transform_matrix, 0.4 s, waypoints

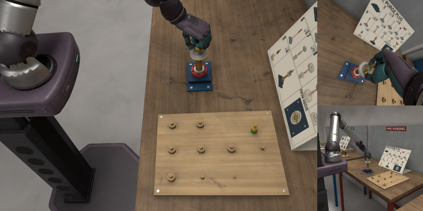R 528 181 1004, -2 0 -100, 99 -16 -2, 16, tips 14 25 124, 15 68 125, 7 44 74, -10 40 66, -21 39 60. Base. Camera 519 -558 1689, -13 59 -80, 99 5 -13
matrix: 0.160 0.987 -0.016 0.528 0.987 -0.160 0.003 0.181 0.000 -0.016 -1.000 1.004; gripper: 0.016; thumb: 0.014 0.025 0.124; index: 0.015 0.068 0.125; middle: 0.007 0.044 0.074; ring: -0.010 0.040 0.066; little: -0.021 0.039 0.060
base: 0.000 0.000 0.000

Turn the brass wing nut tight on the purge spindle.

matrix: 0.804 0.595 -0.002 0.530 0.595 -0.804 -0.001 0.182 -0.002 0.000 -1.000 1.006; gripper: 0.015; thumb: 0.015 0.026 0.125; index: 0.015 0.068 0.126
